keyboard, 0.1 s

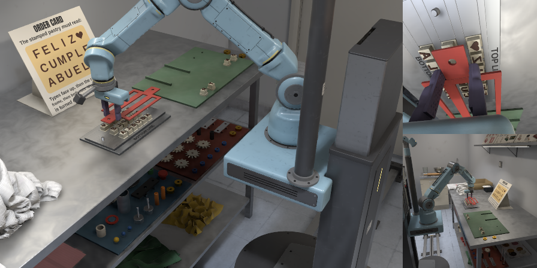R -297 815 1379, 0 100 -1, -85 1 53, 35. Base. Camera 1739, -1 55 84, 100 1 0

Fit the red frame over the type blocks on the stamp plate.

> a4 f2 s13 x9
